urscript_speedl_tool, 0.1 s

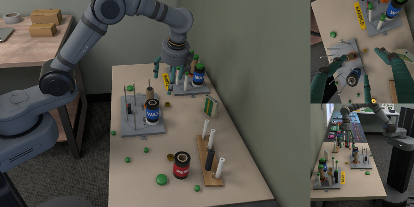R 57 561 850, -9 96 25, 85 -5 52, 103. Base. Camera 718, 0 62 78, 100 0 0

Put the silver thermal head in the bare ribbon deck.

speedl(in_tool([-0.081, 0.073, -0.015, -0.03, -0.20, -0.70]), a=5)
rq_move(50)
set_base([0.000, 0.000, 0.00])
